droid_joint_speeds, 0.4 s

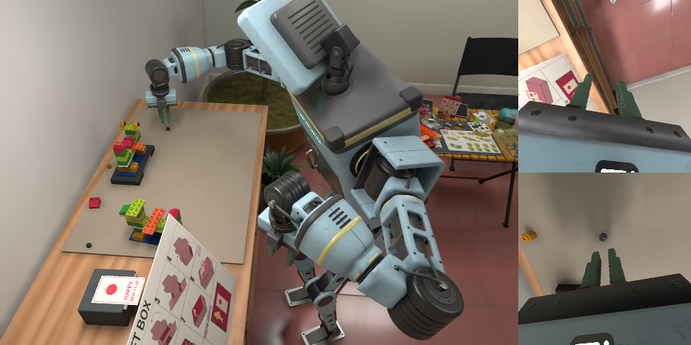R joints 99 67 -79 76 86 -88 -72, 514 -525 68, -1 0 -100, -99 14 1, 13. L joints 121 71 -81 134 105 -101 98, 340 300 203, 0 0 -100, -56 83 0, 40. Torso joints 445. Base. Camera 564 789 963, -23 -69 -68, -95 31 1

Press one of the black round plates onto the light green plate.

[0.00, 0.00, -0.08, -0.10, 0.04, 0.08, -0.29, 0.88, 0.00, 0.00, 0.00, 0.00, 0.00, 0.00, 0.00, 0.64, 0.000, 0.000, 0.000, 0.000]
